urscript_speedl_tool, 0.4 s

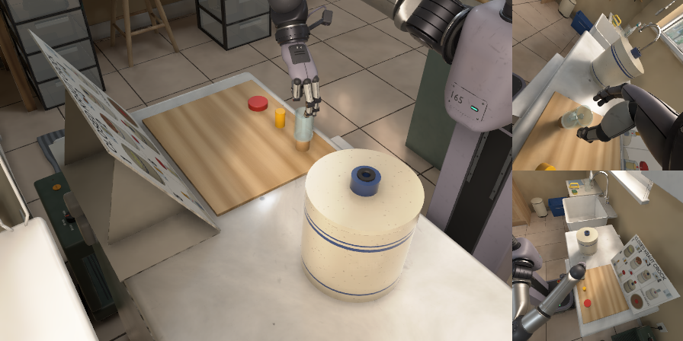R 87 559 796, 0 100 0, 24 0 -97, 54, tips 12 6 104, 20 72 105, 6 72 106, -9 33 55. Base. Camera 684, -1 68 73, 100 2 0

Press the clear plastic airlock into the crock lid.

speedl(in_tool([-0.001, 0.003, 0.081, 0.00, 0.00, 0.00]), a=5)
rq_move(84)
set_thumb([0.000, 0.000, 0.000])
set_index([0.000, 0.000, 0.000])
set_middle([0.000, 0.000, 0.000])
set_ring([0.000, 0.000, 0.000])
set_base([0.000, 0.000, 0.000])
